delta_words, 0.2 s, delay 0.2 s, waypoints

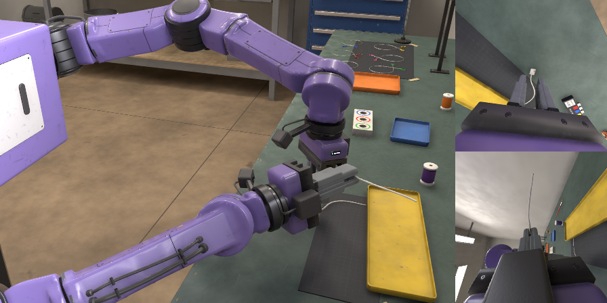R 185 378 638, 90 -13 43, 21 97 -13, 4. L 169 485 754, 0 100 0, -29 0 96, 23. Camera 1381, 0 47 88, 100 0 0

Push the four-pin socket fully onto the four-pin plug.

R right 0 tipaway 0 close 4 L down 4 away 1 cw 1
